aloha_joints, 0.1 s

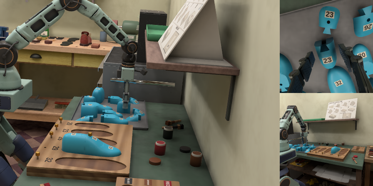R joints -17 42 4 88 -3 51 19, 553 190 53, -1 0 -100, 6 -100 0, 62. Torso joints 291. Base. Camera 593 -1533 573, 2 97 -26, 100 0 8
[-0.299, 0.733, 0.069, 1.532, -0.054, 0.883, 0.324, 0.45, 0.291, 0.000, 0.000, 0.000]

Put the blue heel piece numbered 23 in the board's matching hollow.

[-0.300, 0.756, 0.067, 1.539, -0.056, 0.850, 0.325, 0.45, 0.291, 0.000, 0.000, 0.000]
